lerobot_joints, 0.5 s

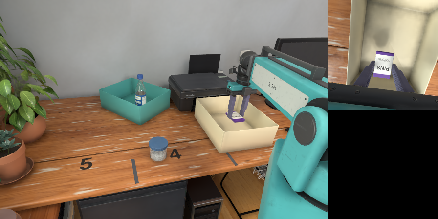R joints 61 87 30 0 -88 -16, 315 -480 133, 1 1 -100, -71 -71 -1, 54. Torso joints 645. Camera 196 428 622, 43 -76 -49, -86 -51 3
{"j1.pos": 61.2, "j2.pos": 87.4, "j3.pos": 29.8, "j4.pos": 0.4, "j5.pos": -87.6, "j6.pos": -16.4, "grip.pos": 42, "t1.pos": 645.3}

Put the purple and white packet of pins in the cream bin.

{"j1.pos": 63.9, "j2.pos": 78.2, "j3.pos": 39.3, "j4.pos": -0.2, "j5.pos": -78.0, "j6.pos": -16.7, "grip.pos": 41, "t1.pos": 645.4}
